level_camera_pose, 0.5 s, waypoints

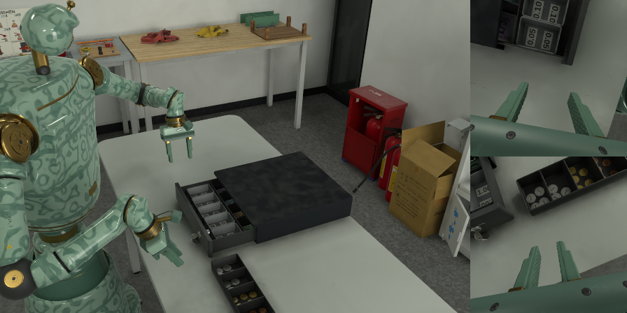R -157 859 906, 49 87 11, 23 -1 -97, 26. L -196 815 1368, 7 98 -18, -91 -1 -40, 60. Base. Camera 1713, 0 51 86, 100 0 0
R461715476549587511523499403026 L451704592507598482409499460060 B500500500

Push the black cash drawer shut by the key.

R461715476549586511523499403026 L451704592507598482409499459060 B455543560
